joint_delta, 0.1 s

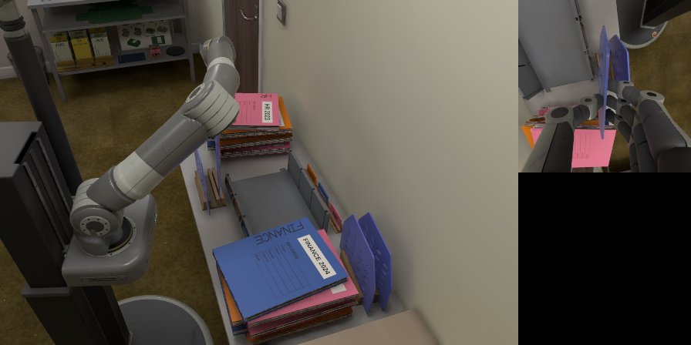R joints -4 49 80 97 -73 94 -117, 338 447 302, -9 -2 -100, -100 -2 9, 0, tips 0 -12 175, 30 9 178, 0 9 178, -30 9 178. Torso joints 731. Base. Camera 413 -758 1181, 5 74 -67, 100 -5 1

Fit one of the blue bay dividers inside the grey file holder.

R504492483465514522535500t500519490i500490496m500491496r500489495
